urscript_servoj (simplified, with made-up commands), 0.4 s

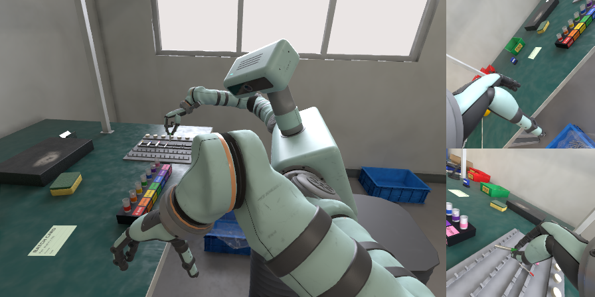R joints 67 87 -28 106 115 -57 39, 625 -250 97, 2 44 -90, 94 29 16, 0, tips 13 32 104, 14 48 105, 6 38 55. L joints -44 74 108 128 139 -103 53, 355 434 194, 0 0 -100, -100 0 0, 81, tips 13 10 103, 18 -89 104, 3 -90 105. Torso joints 48. Base. Camera 224 648 494, 17 -88 -44, -98 -19 1
right: servoj([1.1737, 1.5257, -0.4859, 1.8443, 1.9990, -1.0022, 0.6861])
right: rq_move(255)
right: set_thumb([0.013, 0.032, 0.104])
right: set_index([0.014, 0.048, 0.105])
right: set_middle([0.006, 0.038, 0.055])
left: servoj([-0.7707, 1.2903, 1.8780, 2.2379, 2.4297, -1.7981, 0.9258])
left: rq_move(0)
left: set_thumb([0.013, 0.010, 0.103])
left: set_index([0.018, -0.089, 0.104])
left: set_middle([0.003, -0.090, 0.105])
set_torso([0.048])
set_base([0.000, 0.000, 0.0000])

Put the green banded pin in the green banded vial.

right: servoj([1.4736, 1.3421, -0.6158, 2.0306, 1.6609, -1.2116, 0.8186])
right: set_thumb([0.013, 0.039, 0.102])
right: set_index([0.015, 0.041, 0.103])
right: set_middle([0.006, 0.038, 0.053])
left: servoj([-0.7701, 1.2894, 1.8779, 2.2376, 2.4306, -1.7979, 0.9248])
set_base([0.000, 0.000, -0.0004])
